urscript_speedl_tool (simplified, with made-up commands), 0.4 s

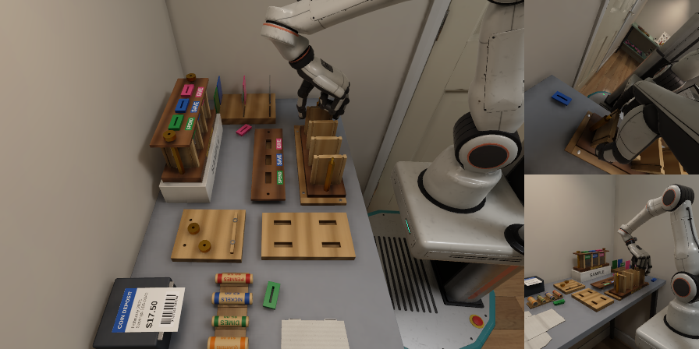R 162 522 726, -4 100 3, 100 4 -3, 54, tips 21 12 177, 21 112 176, 9 63 90, -14 59 80, -30 54 77. Base. Camera 620, -2 73 68, 100 3 0

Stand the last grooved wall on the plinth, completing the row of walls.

speedl(in_tool([0.002, -0.004, -0.059, 0.00, 0.00, 0.00]), a=5)
rq_move(128)
set_thumb([0.000, -0.019, 0.000])
set_index([0.000, 0.033, 0.004])
set_middle([0.000, -0.002, 0.023])
set_ring([0.000, -0.001, 0.013])
set_little([-0.001, 0.001, 0.008])
set_base([0.000, 0.000, 0.000])
